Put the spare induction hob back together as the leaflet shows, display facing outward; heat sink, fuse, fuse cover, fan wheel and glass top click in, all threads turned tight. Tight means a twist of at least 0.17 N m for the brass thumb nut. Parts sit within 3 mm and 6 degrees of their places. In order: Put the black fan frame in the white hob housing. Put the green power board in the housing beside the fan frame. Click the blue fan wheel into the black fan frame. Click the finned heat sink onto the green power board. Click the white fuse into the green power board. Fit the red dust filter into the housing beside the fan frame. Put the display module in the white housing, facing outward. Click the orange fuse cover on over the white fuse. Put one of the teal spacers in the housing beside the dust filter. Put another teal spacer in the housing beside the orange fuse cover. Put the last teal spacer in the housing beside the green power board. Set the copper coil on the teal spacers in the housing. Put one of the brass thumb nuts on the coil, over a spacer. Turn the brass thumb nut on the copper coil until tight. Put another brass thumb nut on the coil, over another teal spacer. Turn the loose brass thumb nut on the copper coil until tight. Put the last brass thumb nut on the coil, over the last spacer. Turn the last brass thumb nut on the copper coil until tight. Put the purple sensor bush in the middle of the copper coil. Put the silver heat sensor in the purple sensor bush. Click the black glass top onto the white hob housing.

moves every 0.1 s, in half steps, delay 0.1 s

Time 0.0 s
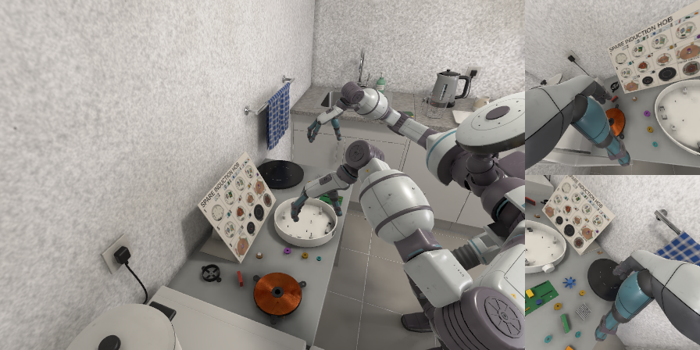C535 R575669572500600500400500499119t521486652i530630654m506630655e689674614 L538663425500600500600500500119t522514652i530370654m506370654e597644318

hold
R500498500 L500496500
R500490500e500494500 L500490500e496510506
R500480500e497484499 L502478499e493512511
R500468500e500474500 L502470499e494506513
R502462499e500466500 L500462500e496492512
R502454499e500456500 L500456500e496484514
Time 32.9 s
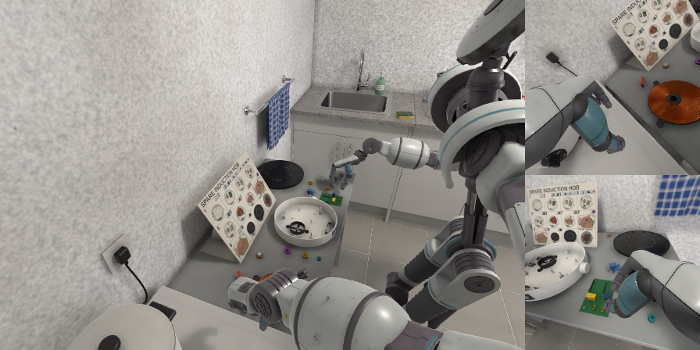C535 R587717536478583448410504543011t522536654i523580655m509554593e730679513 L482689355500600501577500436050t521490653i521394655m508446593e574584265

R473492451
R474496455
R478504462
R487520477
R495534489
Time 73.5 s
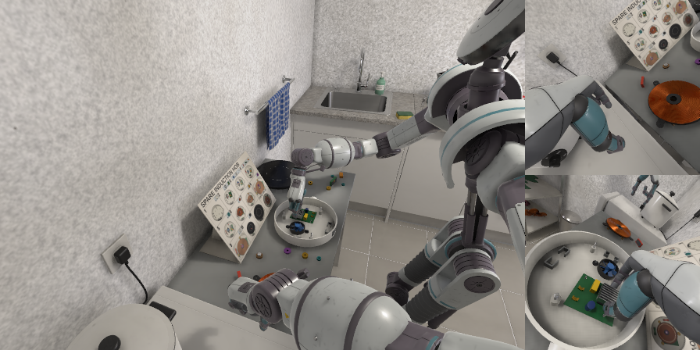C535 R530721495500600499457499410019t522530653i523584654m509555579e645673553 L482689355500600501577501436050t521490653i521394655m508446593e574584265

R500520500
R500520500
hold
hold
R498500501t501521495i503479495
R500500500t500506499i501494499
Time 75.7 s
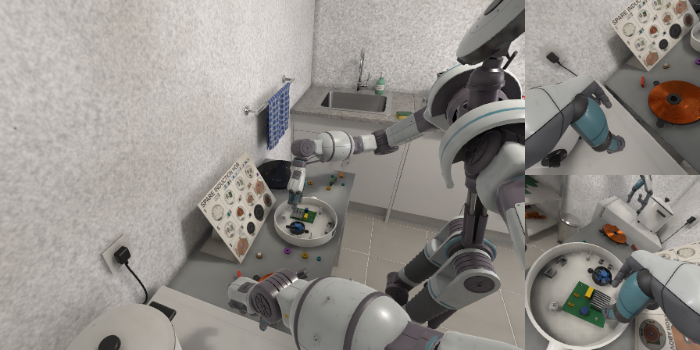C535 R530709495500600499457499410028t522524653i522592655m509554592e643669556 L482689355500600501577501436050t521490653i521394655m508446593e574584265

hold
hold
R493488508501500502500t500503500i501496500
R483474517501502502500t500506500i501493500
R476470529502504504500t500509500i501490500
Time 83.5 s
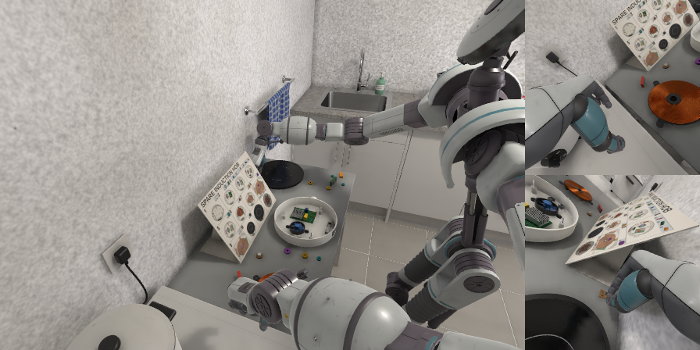C535 R485710555491600503449499414000t521547653i525568655m509555579e606653552 L482689355500600501577501436050t521490653i521394655m508446593e574584265

R566466456495506498500
R566466438497506499500
R569466430501506497500
R573462435501506497500
R578458446499508498500e578498530
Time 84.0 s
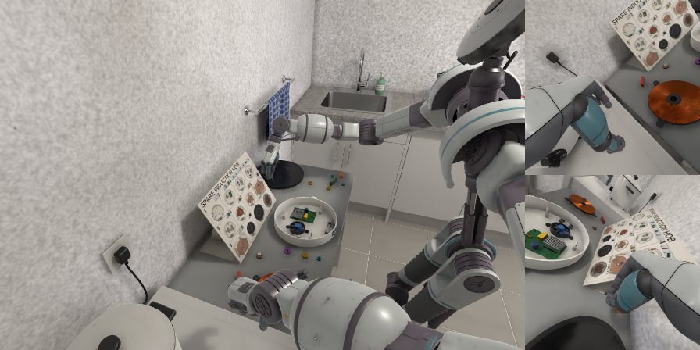C535 R503701542493600504445499417000t522547653i525568655m509555579e626658560 L482689355500600501577501436050t521490653i521394655m508446593e574584265

R585454451497508499500
R589450454497510499500
R593452454496514497500
R592450455496516497500
R592450455497516499500
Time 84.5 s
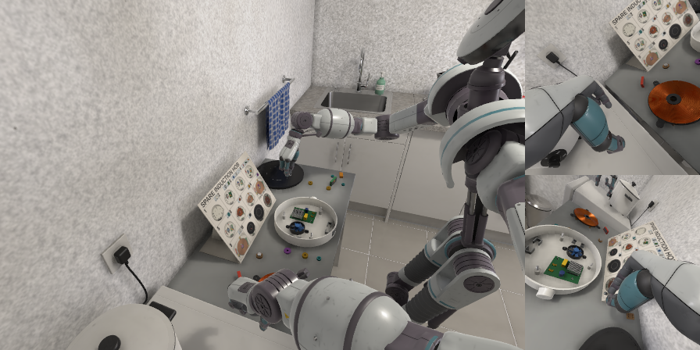C535 R523690531494600505438500422000t521547653i525568655m509555579e648656568 L482689355500600501577501436050t521490653i521394655m508446593e574584265

R589450454497518499500
R588452452497524499500
R579454452497528499500
R566460456497530499500
R548470462497532499500
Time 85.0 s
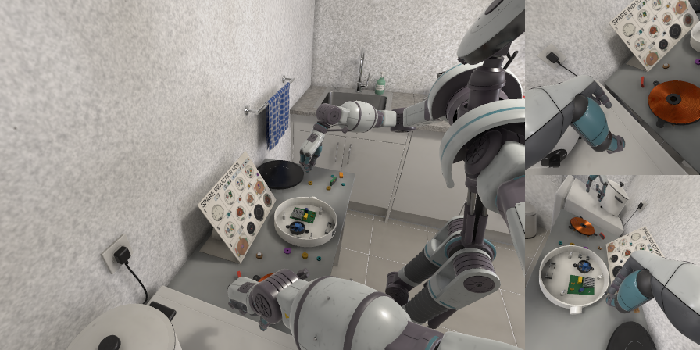C535 R547676518495600505422499437000t522547653i525568655m509555579e669650573 L482689355500600501577501436050t521490653i521394655m508446593e574584265

R532480465499534498500
R513490467500536500500
R495498469500538500500
R476510472500538500500
R461518474500538500500
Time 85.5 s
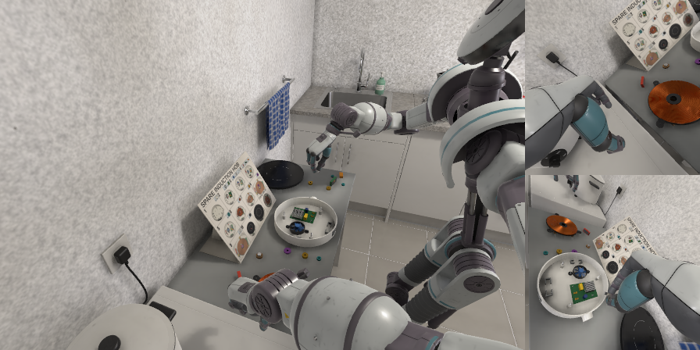C535 R552673509497600506406499466000t521547653i525568655m509555579e673653571 L482689355500600501577500436050t521490653i521394655m508446593e574584265

R452528472500538500500
R444534471501538502500
R442540465501536502500
R446542461503532501500
R456544459503530501500
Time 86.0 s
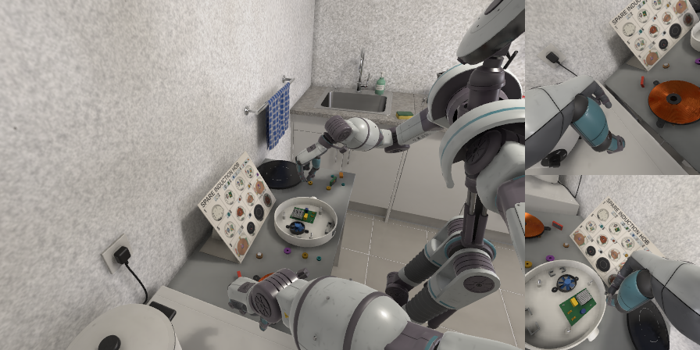C535 R541680503499600505400499496000t521547653i525568655m509555579e658669558 L482689355500600501577500436050t521490653i521394655m508446593e574584265

R470544459503528501500
R489546459502526499500
R507548459500524500500
R524552467501526502500
R538554478503528501500
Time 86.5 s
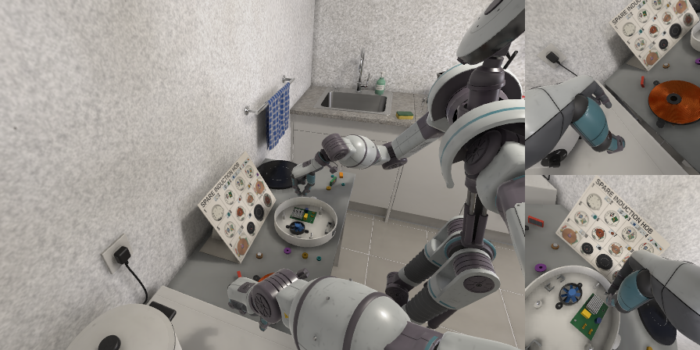C535 R535693492500600505403499523000t521547653i525568655m509555579e650682543 L481689355500600501577500436050t521490653i521394655m508446593e574584265

R547554491503528501500
R550556508502530499500e557520480
R544556519500528500500e554512488
R533552522500522500500
R519552517502514499500
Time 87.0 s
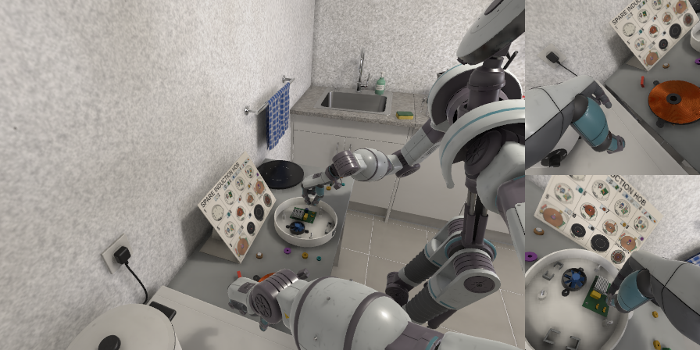C535 R547707492501600505412498547000t521547653i525568655m509555579e662688535 L482689355500600501577500436050t521490653i521394655m508446593e574584265

R508556507
R503554501
R502540499
R500522500
R500510500
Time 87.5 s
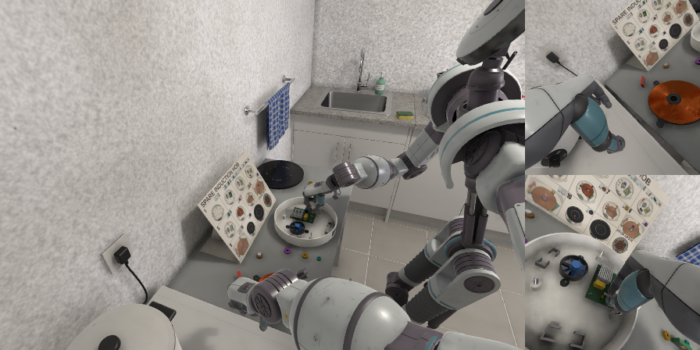C535 R548719494502600506414498550000t521547653i525568655m509555579e669690533 L482689355500600501577501436050t521490653i521394655m508446593e574584265

hold
hold
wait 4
R500502500500502500500
R503506501500504500500
R504510503501506497500
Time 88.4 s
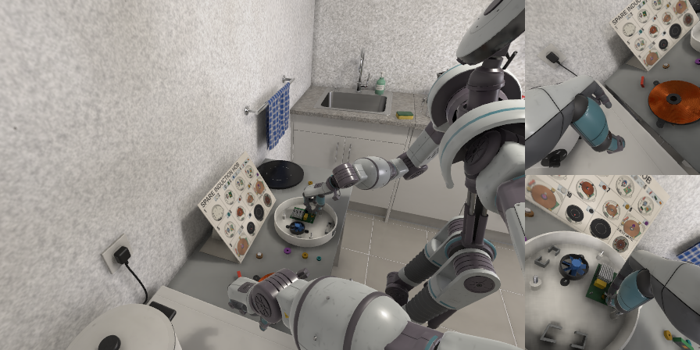C535 R548720494502600506414498551000t521547653i525568655m509555579e670690533 L482689355500600501577500436050t521490653i521394655m508446593e574584265

R502512504501508497500
R499508503502506499500
R500506500
R500504500
R500506500
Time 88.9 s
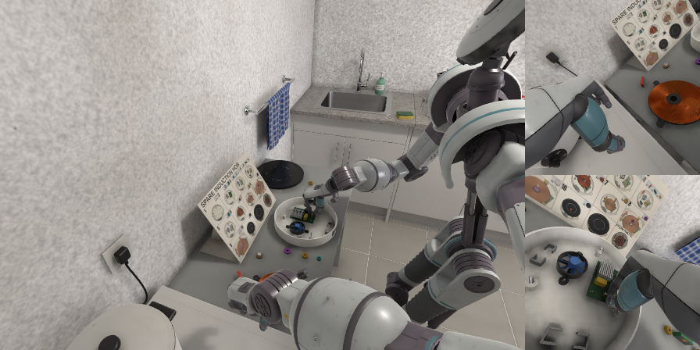C535 R549722495503600507416499555000t521547653i525568655m509555579e670691531 L482689355500600501577500436050t521490653i521394655m508446593e574584265

R500506500
R500506500
R500508500
R500510500t503506498m500501499
R500510500
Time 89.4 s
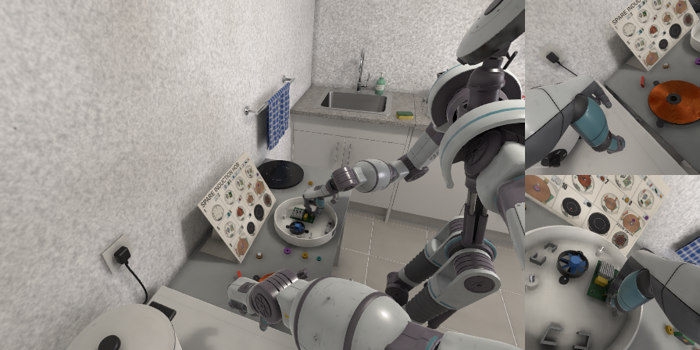C535 R549723495503600507416499555000t521547653i525568655m509555579e670691530 L482689355500600501577501436050t521490653i521394655m508446593e574584265

R500500500
hold
hold
hold
hold
hold
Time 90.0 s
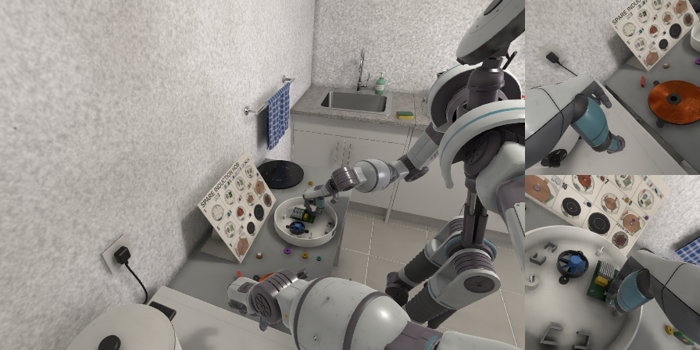C535 R549723495503600507416499555000t522547653i525568655m509556578e670691530 L482689355500600501577500436050t521490653i521394655m508446593e574584265

R500500500t501503499i501497499
Rt500499500i500499500
Ri500501500
R500500500
Rt501499500i500501500
Rt500499500i499502500
R500496500t500497500i499503500
R500492500
R500488500i500503500m500500502
R500488500t500499500m500498509
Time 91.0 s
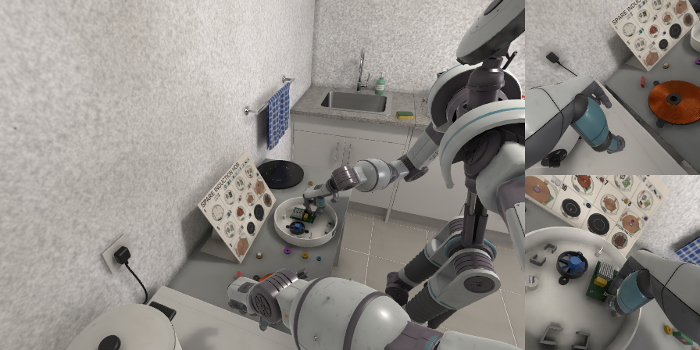C535 R549721495503600507416499555001t522543653i524572655m509556578e670691530 L482689355500600501577501436050t521490653i521394655m508446593e574584265

R500490500i500502500m500499506
R500494500t500499500m500499509
Rm500500506
Rm500500506
hold
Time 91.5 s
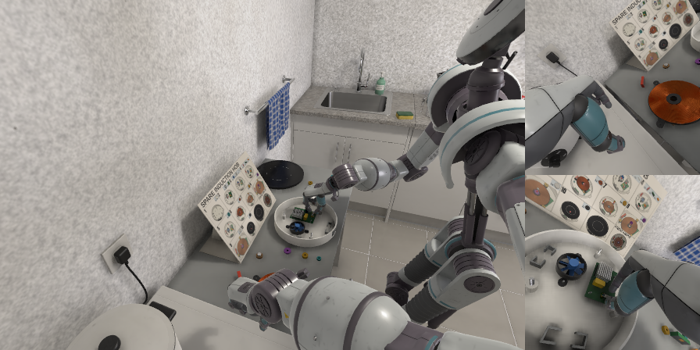C535 R549720495503600507416499555002t522542653i524575655m509554590e669691530 L482689355500600501577500436050t521490653i521394655m508446593e574584265

Rm500500502
Ri500499500
R497500499t500503500i500496500
hold
Ri501496500
Rt500503500i501496500
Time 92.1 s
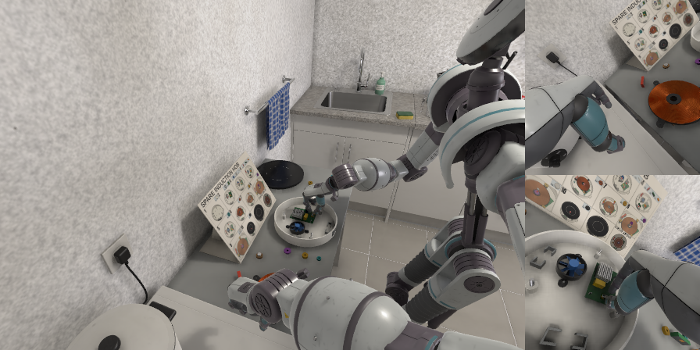C535 R549720495503600507416499555000t522544653i524571655m509554593e669691530 L482689355500600501577500436050t521490653i521394655m508446593e574584265

Ri500496500
Rt499503500i500496500
Rt499503501i500496500
hold
Rt500504500
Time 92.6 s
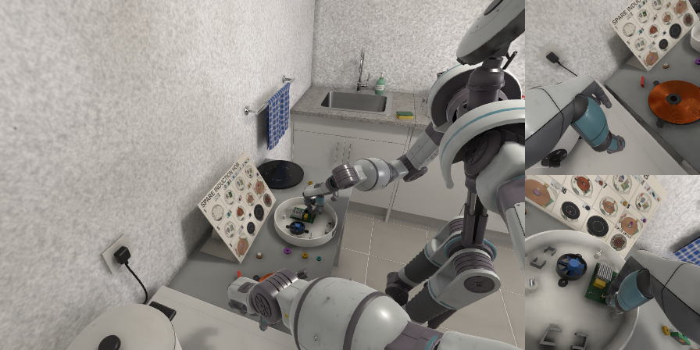C535 R549720494503600507416499555000t521548653i525566655m509554593e669691530 L482689355500600501577500436050t521490653i521394655m508446593e574584265

Rt501505498i501494498
Rt501507498i501493498m500500498
Rt501505499i501495499m500499496
hold
Rt500503499i500498499m500500497
R499504498t500502499i500501500m500501500
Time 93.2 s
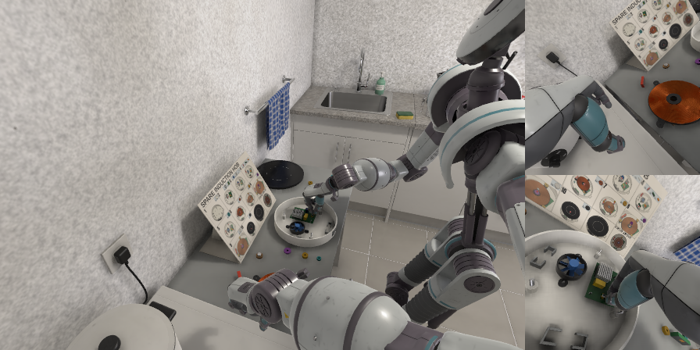C535 R549720494503600507416499555000t521548654i525564655m509553589e669691530 L482689355500600501577500436050t521490653i521394655m508446593e574584265

R499510498m500501502
R500514500m500500503
R500516500t500507498i501496499m500500502
R502516499t501507498i501495498m500500499
R502516499t501509498i501494498m500500497
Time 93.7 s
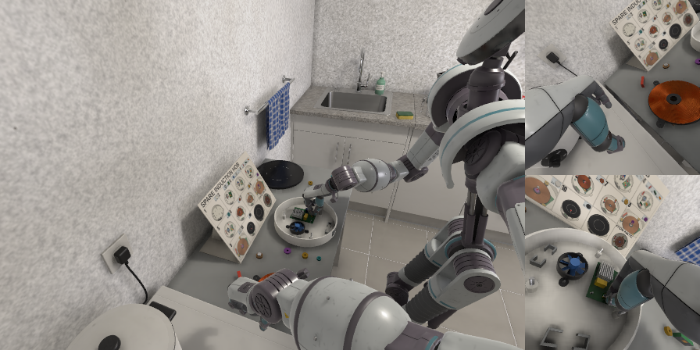C535 R548722494503600507416499555000t521549653i526562654m509554591e669692530 L482689355500600501577501436050t521490653i521394655m508446593e574584265

Rt501507498
R500512500m500500498
R500514500t501507498i501492497
hold
hold
R500500500t502506499i501493498
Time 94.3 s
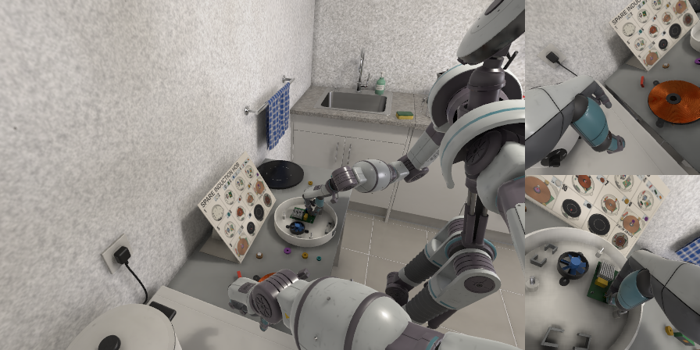C535 R548722494503600507416498555000t520549653i525563654m509554588e670692529 L482689355500600501577500436050t521490653i521394655m508446593e574584265

R501498502t501503499i501497499
R501500502t500499500i501500500
Rt500498500i499504500m500500501
Rt500497500
Ri499504500m500500501
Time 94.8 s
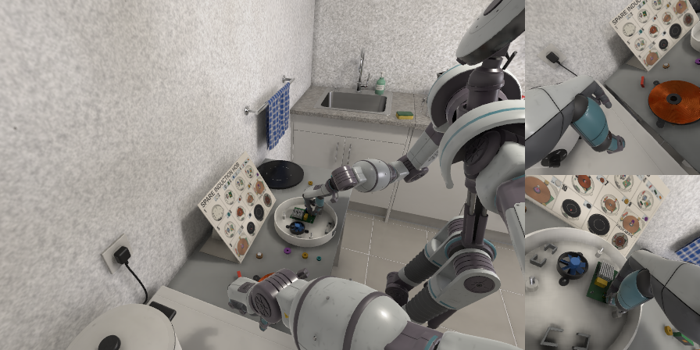C535 R549722494503600507416499555000t521548653i525565655m509554588e670692530 L482689355500600501577501436050t521490653i521394655m508446593e574584265

R500498500t500496500i500504500
R500494500t500494500i499507500m500500502
R500484500t501496500m500500503
R500472500m500500503
R500456500i500502501m500500502
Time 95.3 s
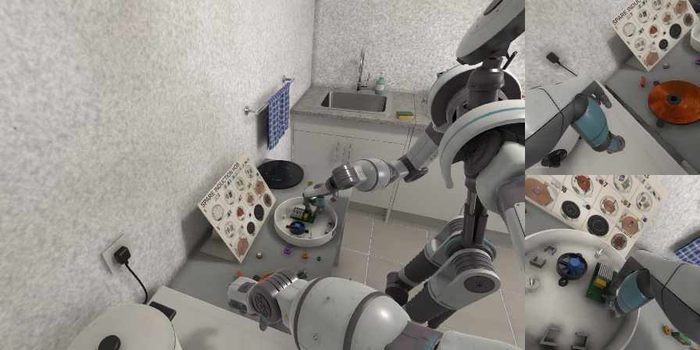C535 R549720494503600507416499555001t521542653i524572654m509554590e669692530 L482689355500600501577501436050t521490653i521394655m508446593e574584265

R500446500
R500454500
R500468500m500500501e481496507
hold
R498494501
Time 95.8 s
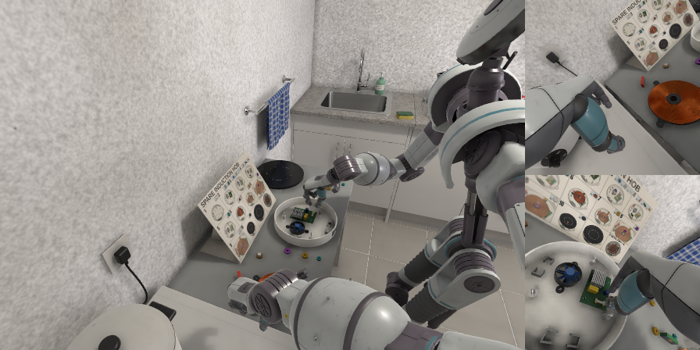C535 R549710494503600507416499555002t521542653i524574655m509554592e666691530 L482689355500600501577500436050t521490653i521394655m508446593e574584265

hold
R500500500
R499502498t500499500i500501500
R484500485496504502500t500496500i499504500
R464500470493510503500t500492500i499507499
R440500448492516506500t500490500i498510499
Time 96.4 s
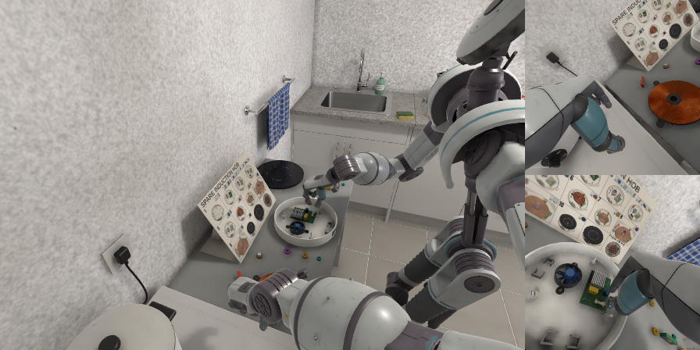C535 R548709493503600506417499555004t521541653i524576655m509554593e664692530 L482689355500600501577501436050t521490653i521394655m508446593e574584265

R424498432489520510500t500489500i499511500e423530421
R415496423487522510500t500489500i498511500e417528413
R415496423487522510500t500489500i499511500e420522409
R416498420488522512500t500489500i499511500e425518407
R418498419489524514500e431512409
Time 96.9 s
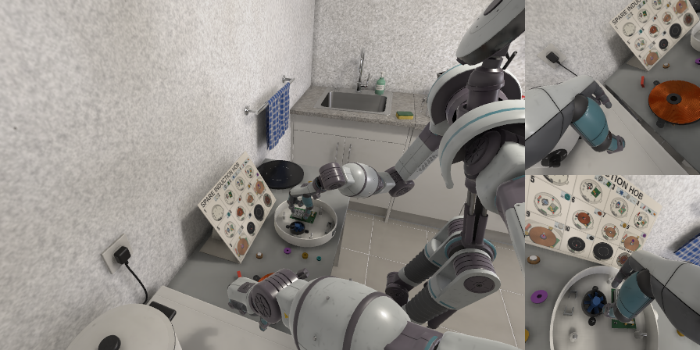C535 R529708476496600496428500569028t521524653i522592655m509554593e645699510 L481689355500600501577500436050t521490653i521394655m508446593e574584265

R418500419489522514500e435506409
R420502418491522513500e438500410
R419504416492522515500e441496411
R421508416492520515500e440490420
R421510416492520515500e430480453
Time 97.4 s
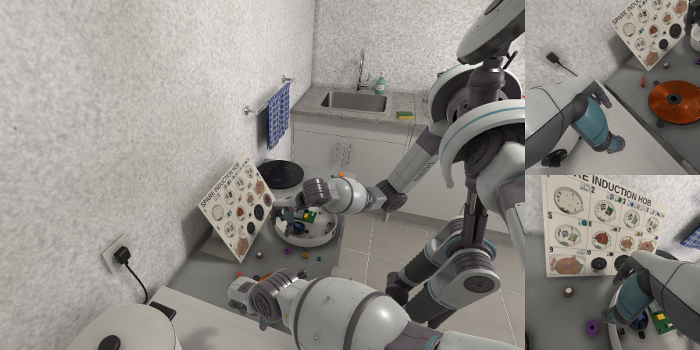C535 R507708455484598488443500582039t521517653i521599655m509554593e628700486 L482689355500600501577500436050t521490653i521394655m508446593e574584265

R421510416492520515500e413466488
R422516417492522515500e405456500
R421518420492522517500e403450497
R426516427492522517500e407446495
R435514436492520517500e415444493
